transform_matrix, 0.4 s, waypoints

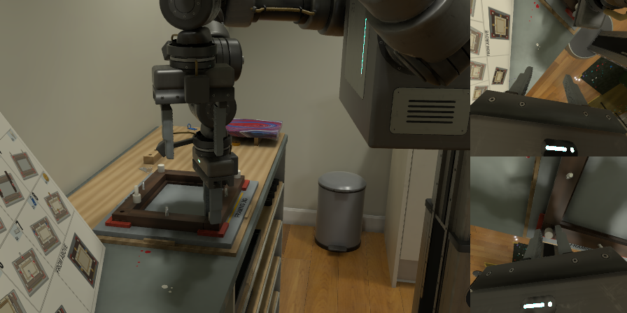R 388 75 57, 0 0 -100, 37 -93 0, 26. L 399 235 236, 0 0 -100, -96 -28 0, 62. Base. Camera 300 968 472, 5 -95 -32, -100 -5 1
right matrix: 0.927 0.374 -0.001 0.388 0.374 -0.927 -0.003 0.075 -0.003 0.003 -1.000 0.057; gripper: 0.026
left matrix: 0.277 -0.961 -0.002 0.399 -0.961 -0.277 -0.002 0.235 0.002 0.003 -1.000 0.236; gripper: 0.062
base: 0.000 0.000 0.000

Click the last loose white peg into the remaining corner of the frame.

right matrix: 0.926 0.378 0.000 0.396 0.378 -0.926 0.001 0.071 0.000 -0.001 -1.000 0.085; gripper: 0.030
